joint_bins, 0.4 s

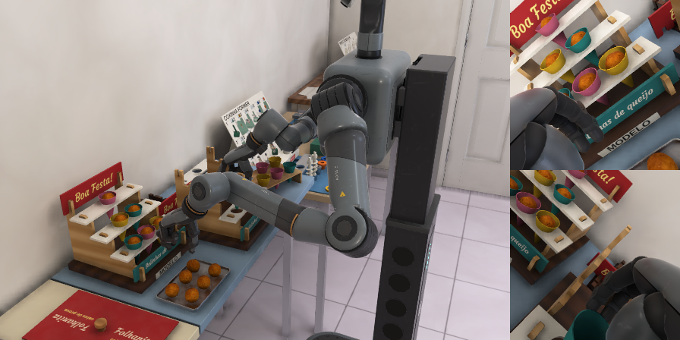R joints 41 15 -77 119 6 -102 82, 382 121 178, 0 0 -100, 99 17 0, 43, tips 17 17 123, 26 76 124, 6 76 125, -13 41 62. L joints -29 41 3 131 27 -60 19, 410 378 112, -1 0 -100, -100 -3 1, 46, tips 16 -15 124, 26 -78 125, 6 -78 124, -13 -40 67. Torso joints 741. Base. Camera -256 1287 837, 40 -81 -42, -90 -44 -1

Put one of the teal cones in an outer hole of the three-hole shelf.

127 127 123 123 123 130 131 75 128 128 128 128 128 128 128 128 128 128 128 128 128 128 128 128 128 128 128 123 128 128 128 128 128 128 128 128 128 128 128 128 128 128 128 128
